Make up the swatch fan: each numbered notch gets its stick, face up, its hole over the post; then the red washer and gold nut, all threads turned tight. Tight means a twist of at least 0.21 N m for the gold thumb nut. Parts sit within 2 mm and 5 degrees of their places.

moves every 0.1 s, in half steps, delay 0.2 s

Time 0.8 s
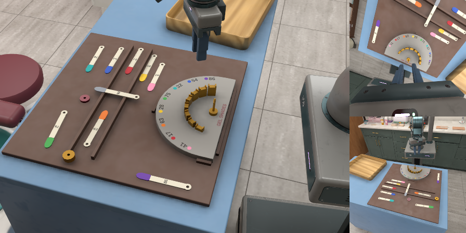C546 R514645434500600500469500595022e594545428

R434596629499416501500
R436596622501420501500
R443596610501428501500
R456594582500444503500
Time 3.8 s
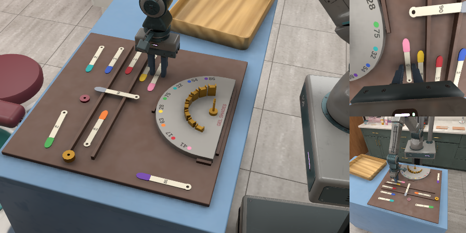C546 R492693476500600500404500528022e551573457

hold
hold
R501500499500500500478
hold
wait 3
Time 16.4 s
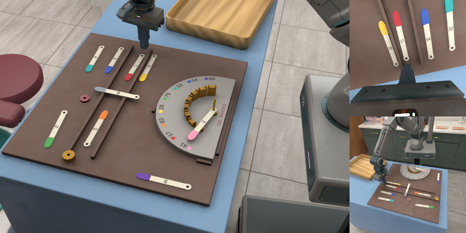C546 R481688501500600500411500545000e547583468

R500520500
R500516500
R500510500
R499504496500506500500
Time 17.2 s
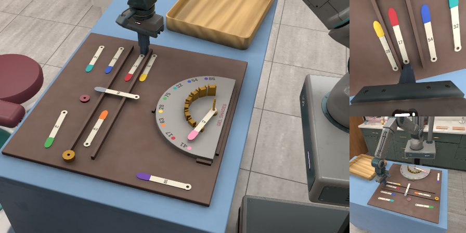C546 R480693499500600500413500550000e545585468

R494500481500522500500
R492502483500524500500
R492500483500524500500
R494500481500528500500
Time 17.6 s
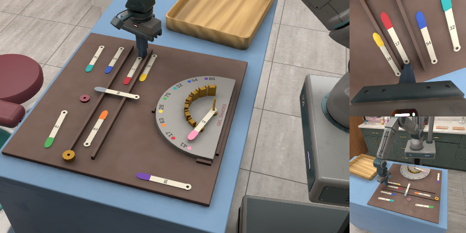C546 R479693496500600500420500560000e544585465

R494500481500534500500
R494500481500536500500
R492500480500534500500
R491500481500522500500
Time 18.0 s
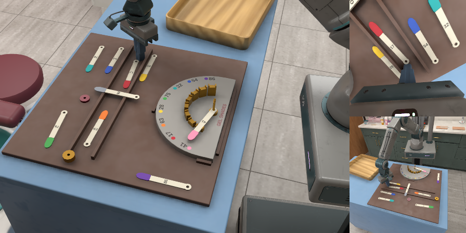C546 R478693492500600500434500576000e543584462

R491498484
R495494491
R500490500
R501480501
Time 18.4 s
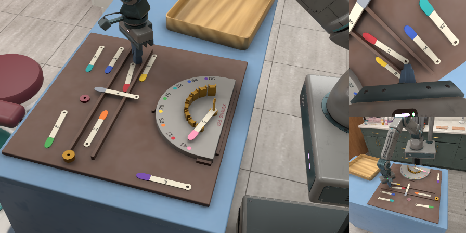C546 R476693489500600500445500583000e541584458

R501474501500500500520
R499480499500496500500
R499490496500488500500
R493498490500466500500
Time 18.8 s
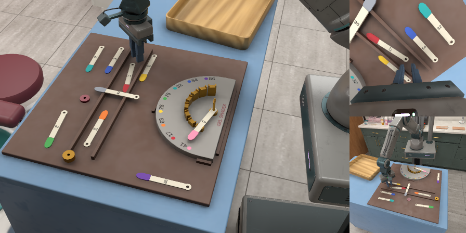C546 R476688489500600500445500583020e542582458

R489498480500444500500
R486498473500424500500
R483496470500412500500
R486496473500416500500
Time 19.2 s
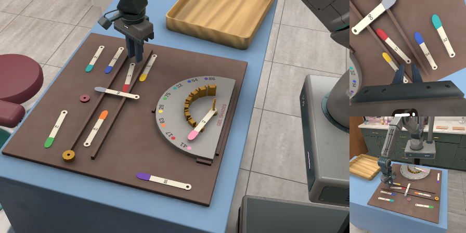C546 R475688486500600500423500564020e543582458

R487498477500430500500
R491498484500454500500
R496498493500476500500
hold
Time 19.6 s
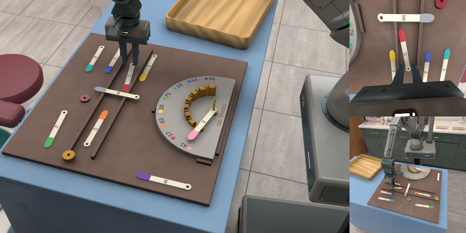C546 R472687481500600500401500514020e543582460

R501500499
hold
hold
hold
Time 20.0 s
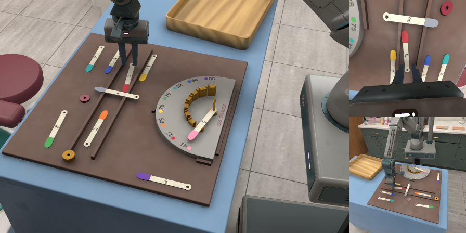C546 R472687480500600500400500508020e544583461

R500504500500500500503
R499510499
R499516496500502500500
R499518493500504500500
R500518494500504500500
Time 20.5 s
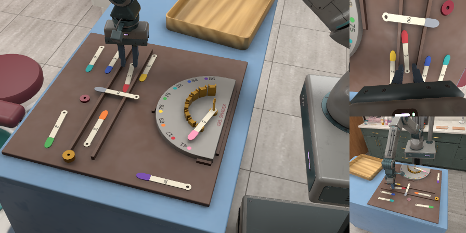C546 R471688480500600500400500508023e543583461

R500518497
R501514499
R501508499
hold
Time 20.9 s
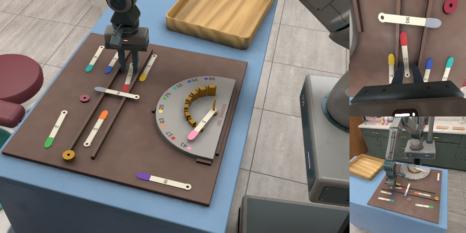C546 R471692479500600500401500510023e542585461

hold
R500500500500502500477
hold
hold
hold
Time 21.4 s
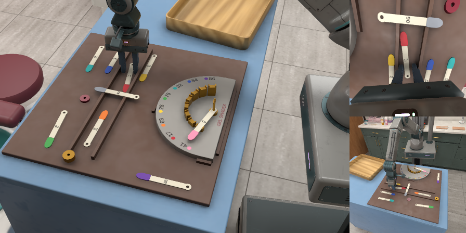C546 R471693479500600500401500511015e542585461

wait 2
R500490500
R500478500
R500450500
R500428500
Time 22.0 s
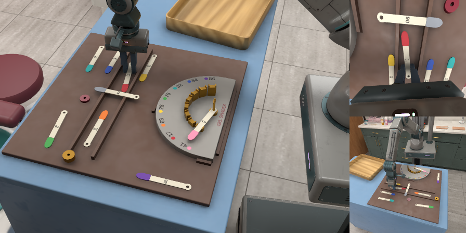C546 R471692479500600500401500511013e542585461

R506420495500502500500e526460481
R518432484499508499500e529458476
R538458459499518499500
R559482437500530500500
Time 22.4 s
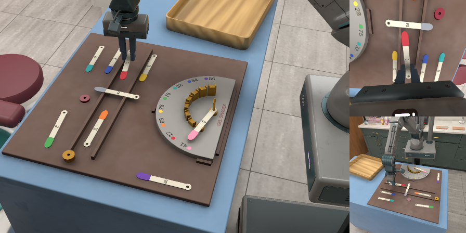C546 R472679478500600500401500511013e546579458

R578494417500538500500
R590496406500544500500
R597498399499546499500
R599500398500548497500
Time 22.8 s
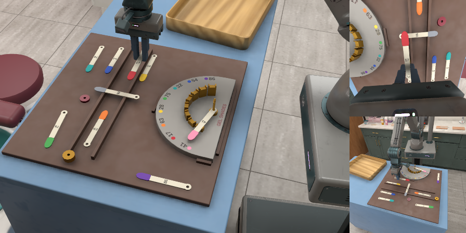C546 R483674467499600500405499530013e554567450

R597500399500548497500
R595498402500546500500
R586498410500542500500
R574498424499536499500
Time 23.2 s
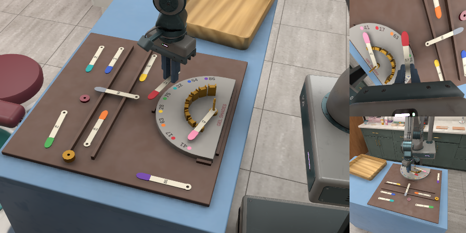C546 R503674446500600500420500560013e566556437

R550504448499526499500
R530506470499516499500
R512508486
R503508494
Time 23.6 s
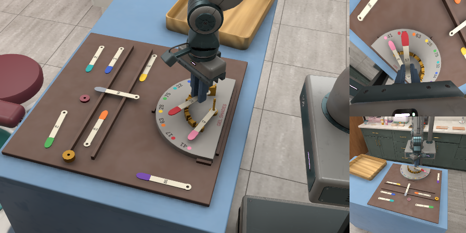C546 R518674430499600500438500579013e577550429

hold
hold
hold
hold
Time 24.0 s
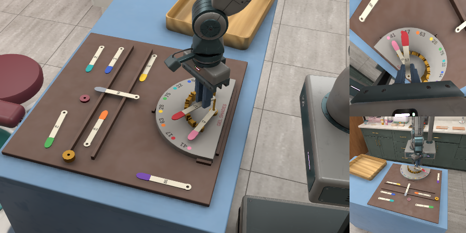C546 R520676428500600499441500581013e577550428

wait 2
R503500503
R504502504
R507502507
R510502507
R508502506
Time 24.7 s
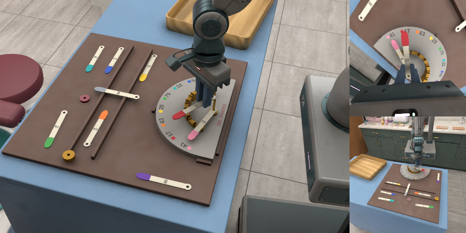C546 R521676429500600499441500580013e577550429

R507502505
R503502503
R501504501
R500506500
